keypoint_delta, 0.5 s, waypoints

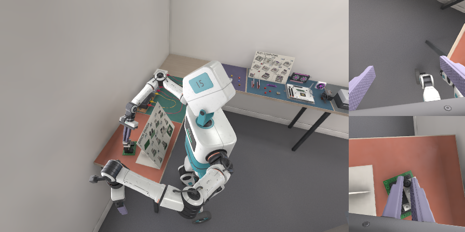R -312 1083 777, -22 90 -38, -87 0 49, 14. L -203 881 309, 0 100 0, -21 0 98, 128. Base. Camera 2029, 3 73 69, 100 -4 0

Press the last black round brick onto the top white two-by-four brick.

R500498500515501491485501508 L500500500 B500500500
